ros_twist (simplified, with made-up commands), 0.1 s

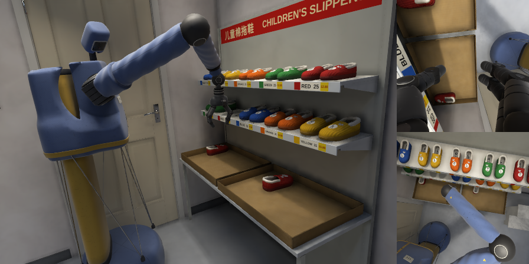R 717 -187 390, -1 8 -100, -100 5 2, 72, tips 0 -48 176, 15 47 178, -15 46 178. Base. Camera 171 -1548 729, 27 93 -26, 95 -31 -9

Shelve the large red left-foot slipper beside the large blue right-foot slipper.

twist: {linear: {x: -0.029, y: 0.172, z: -0.157}, angular: {x: -0.19, y: -0.05, z: 0.70}}
gripper: {position: 0.072}
thumb: {thumb_x: 0.000, thumb_y: 0.000, thumb_z: 0.000}
index: {index_x: 0.000, index_y: 0.000, index_z: 0.000}
middle: {middle_x: 0.000, middle_y: 0.000, middle_z: 0.000}
cmd_vel: {linear: {x: 0.000, y: 0.000}, angular: {z: 0.00}}
